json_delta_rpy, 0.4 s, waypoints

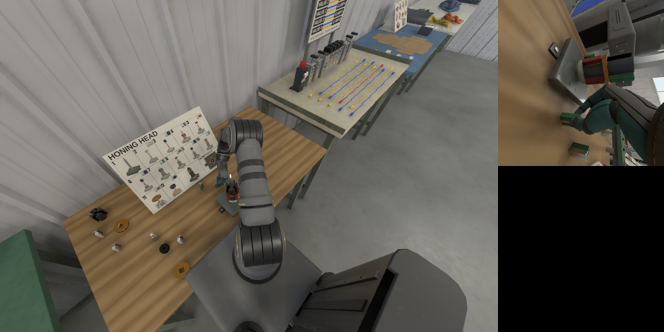R 412 -122 37, 22 42 -88, -88 48 0, 0, tips 13 31 104, 14 49 105, 6 37 57. Base. Camera -8 105 762, 42 -43 -80, -72 -70 0

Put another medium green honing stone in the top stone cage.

{"arm": {"position": {"x": -13.3, "y": -6.6, "z": 74.3}, "rotation": {"roll": -0.6, "pitch": -1.9, "yaw": 7.3}, "thumb": {"thumb_x": 0.8, "thumb_y": 7.3, "thumb_z": -2.1}, "index": {"index_x": 0.9, "index_y": -6.3, "index_z": -2.1}, "middle": {"middle_x": 0.0, "middle_y": 0.1, "middle_z": -3.5}}, "base": {"forward": 0.1, "left": -0.1, "turn_left": 0.0}}
